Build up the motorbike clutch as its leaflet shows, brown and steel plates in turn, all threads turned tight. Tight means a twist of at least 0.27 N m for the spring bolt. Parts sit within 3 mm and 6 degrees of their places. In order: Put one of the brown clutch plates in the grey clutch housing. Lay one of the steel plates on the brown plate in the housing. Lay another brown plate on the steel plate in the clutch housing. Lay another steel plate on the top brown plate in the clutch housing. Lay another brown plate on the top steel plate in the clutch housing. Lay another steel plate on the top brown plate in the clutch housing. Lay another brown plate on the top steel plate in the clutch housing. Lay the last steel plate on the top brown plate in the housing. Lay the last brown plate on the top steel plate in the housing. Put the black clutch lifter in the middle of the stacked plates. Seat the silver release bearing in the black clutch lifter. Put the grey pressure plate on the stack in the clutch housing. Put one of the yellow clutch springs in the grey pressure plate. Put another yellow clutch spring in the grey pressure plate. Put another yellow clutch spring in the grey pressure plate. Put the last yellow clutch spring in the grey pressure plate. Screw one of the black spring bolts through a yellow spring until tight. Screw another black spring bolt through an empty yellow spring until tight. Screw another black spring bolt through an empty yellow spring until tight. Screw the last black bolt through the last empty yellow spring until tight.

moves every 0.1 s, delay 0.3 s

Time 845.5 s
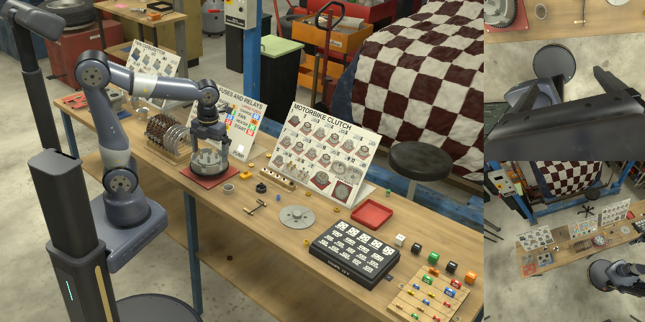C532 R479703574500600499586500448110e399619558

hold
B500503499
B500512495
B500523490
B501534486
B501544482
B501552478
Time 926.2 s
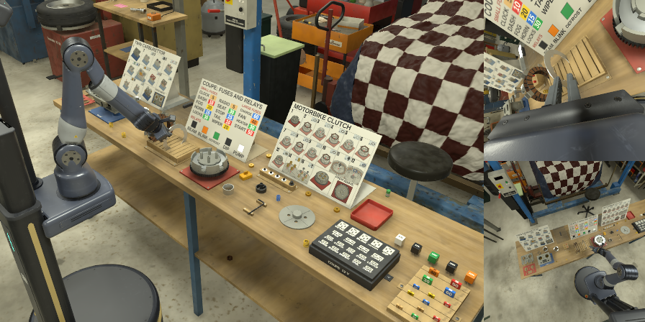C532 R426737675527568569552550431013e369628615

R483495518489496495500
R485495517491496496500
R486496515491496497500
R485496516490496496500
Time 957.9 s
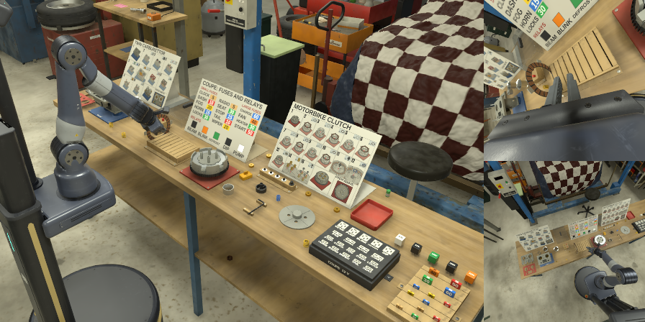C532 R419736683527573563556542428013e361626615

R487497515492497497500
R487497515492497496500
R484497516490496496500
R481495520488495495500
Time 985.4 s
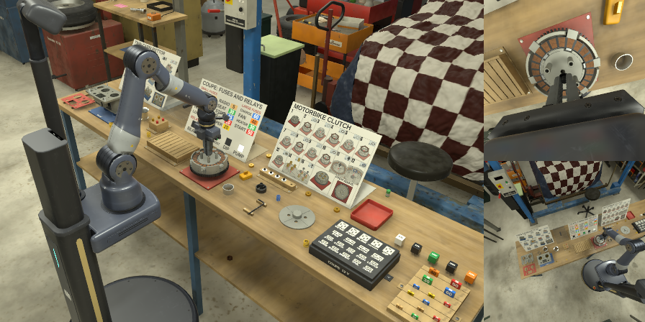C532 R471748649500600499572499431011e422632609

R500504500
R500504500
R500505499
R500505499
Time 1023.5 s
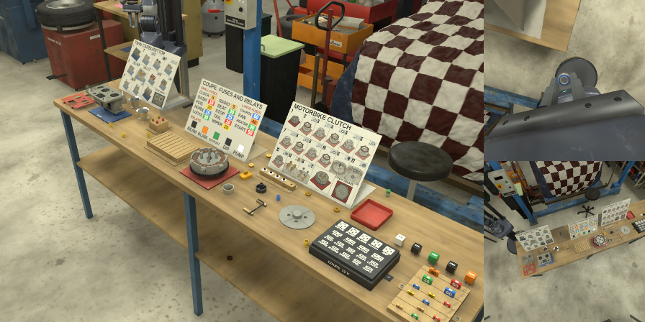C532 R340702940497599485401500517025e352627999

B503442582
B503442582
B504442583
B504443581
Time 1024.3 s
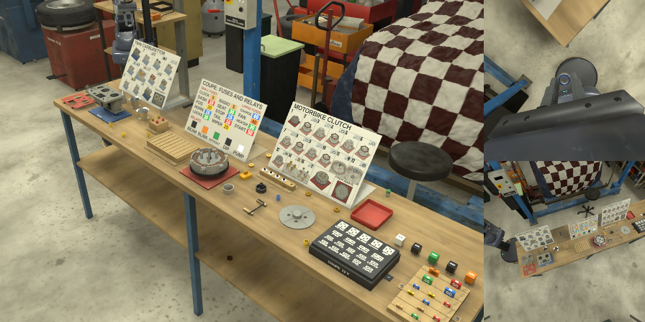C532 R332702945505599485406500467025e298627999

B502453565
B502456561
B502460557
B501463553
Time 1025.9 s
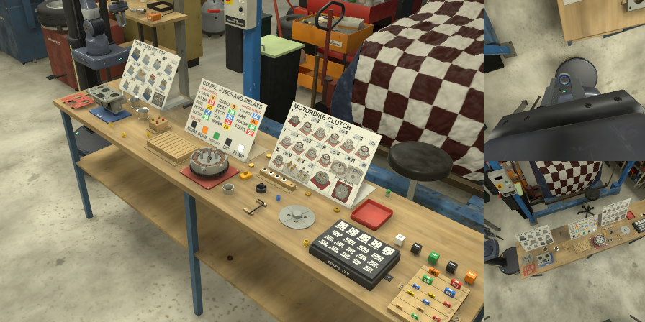C532 R322702946512599490437500423025e248627999

B499464500
B499457500
B498450500
B498445500
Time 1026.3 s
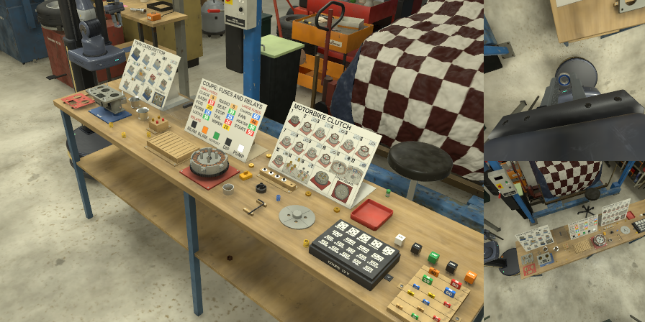C532 R316702940512599490437500423025e242627995

B499442500
B499436501
B498433501
B498432500
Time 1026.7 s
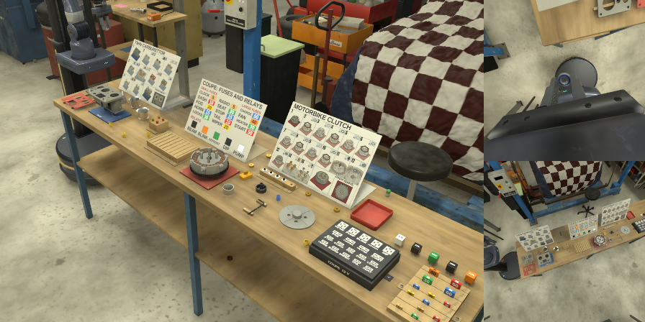C532 R300702925512599490437500423025e226627980

B498430500
B498430500
B498431500
B498432500
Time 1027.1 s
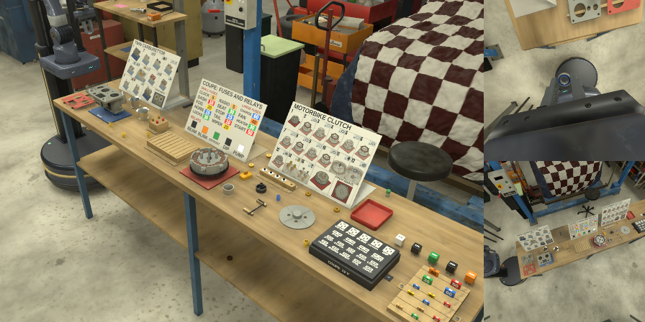C532 R280702905512599490437500423025e206627960

B498434500
B498438501
B499442501
B499447500
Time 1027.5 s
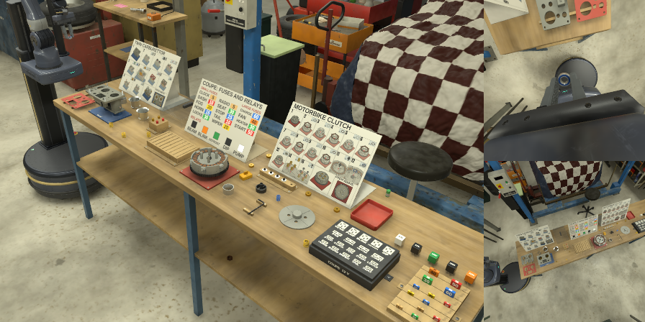C532 R260702886512599490437500423025e183627938

B499452500
B499458500
B499464500
B499472500
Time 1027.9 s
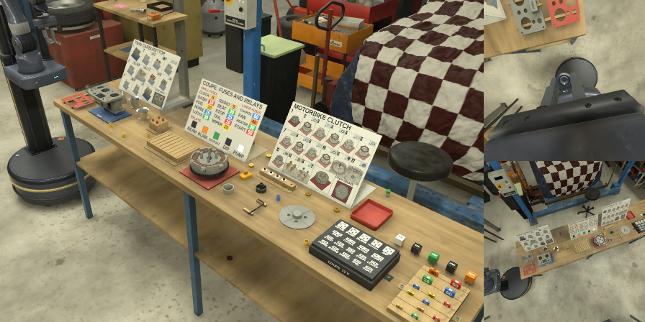C532 R239702865512599490437500422025e165627920

B499479500
B499487500
B500494500
B500497503
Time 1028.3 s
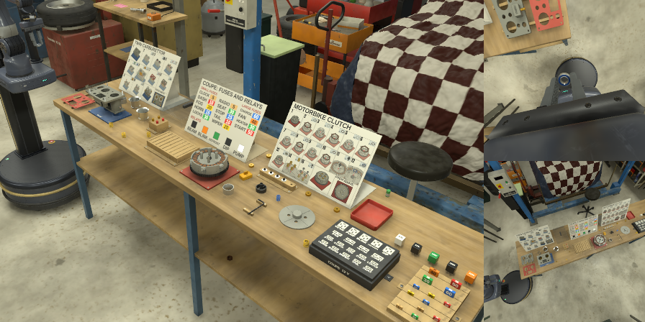C532 R227702853512599490437500422025e153627909

B500494509
B501488516
B501483522
B501478528
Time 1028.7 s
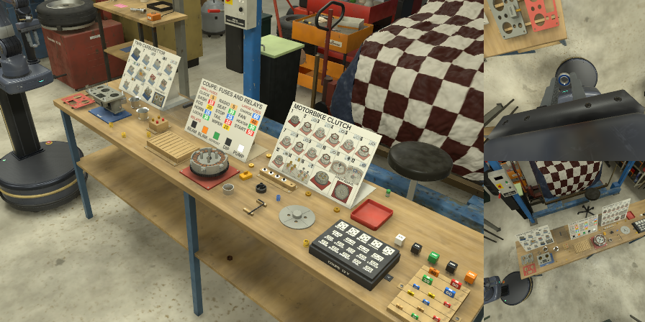C532 R225702851512599490437500422025e150627906

B501473536
B502469542
B502464547
B503460552
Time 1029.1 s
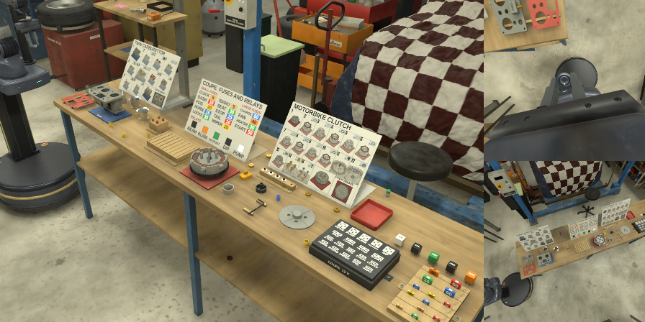C532 R223702850513599491442500418025e146627900

B503457558
B504453563
B504449568
B504447570
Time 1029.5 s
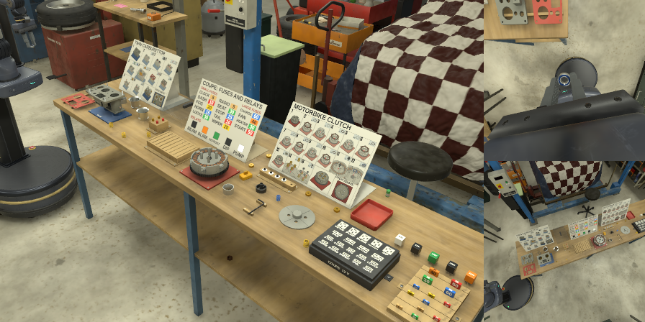C532 R220702848514599493455500411025e137627886

B505445573
B505442577
B505441579
B506439581
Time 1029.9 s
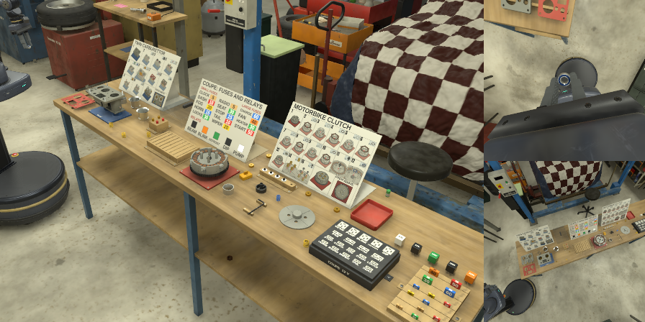C532 R217702845515599496474500404025e127627865

B506438582
B506438582
B506438583
B506438583
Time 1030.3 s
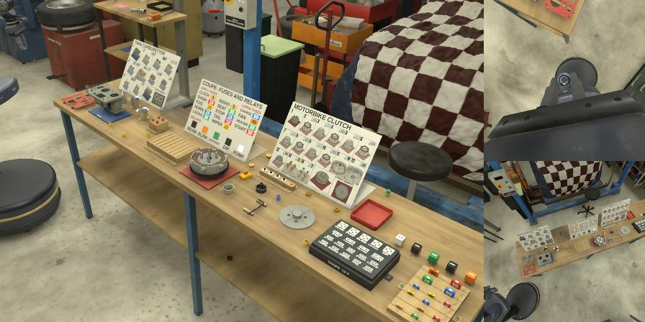C532 R214702840516599499498500400025e122627838

B506439582
B506440579
B505442577
B505444575
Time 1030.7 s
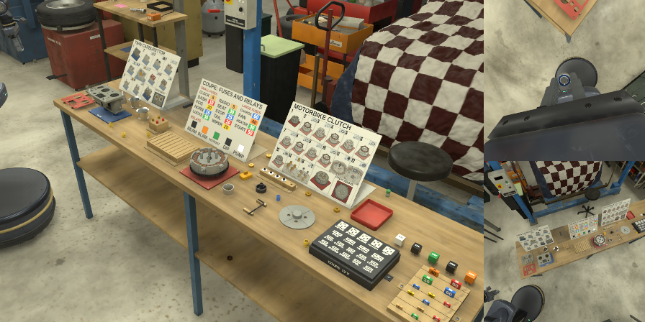C532 R212702834515599503523500403025e124627809

B505446572
B504448569
B503452564
B503456559
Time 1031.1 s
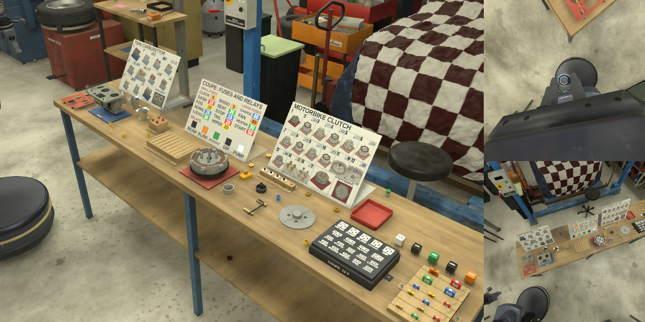C532 R212702828514599507546500411025e132627783

B503459554
B503462550
B502467544
B502472538
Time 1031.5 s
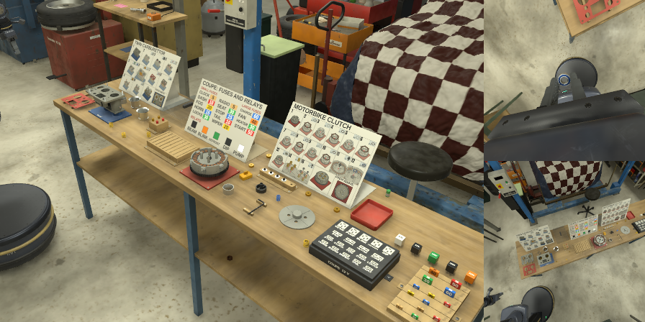C532 R213702824512599510563500422025e144627763

B501477531
B501481524
B500486518
B500491512
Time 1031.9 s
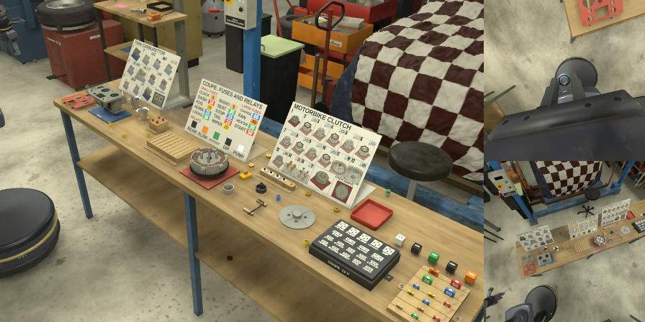C532 R215702821511599511573500432025e154627751

hold
B500498501
B500495500
B500491500
